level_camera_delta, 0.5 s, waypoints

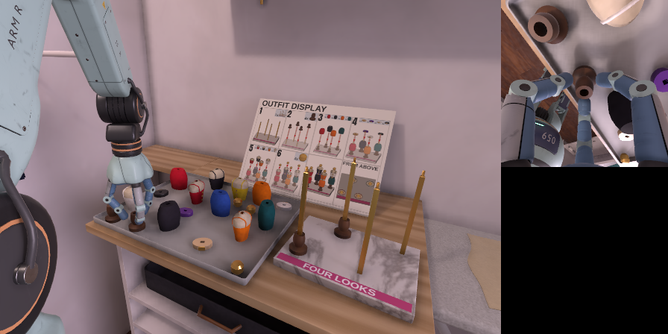R -259 342 573, 0 100 0, 99 1 11, 33, tips 0 -25 146, 22 12 146, -21 12 146. Base. Camera 385, 1 36 93, 100 -3 0

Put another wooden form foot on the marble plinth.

R500500500499500499488t500506501i494497501m504498500 B500500500
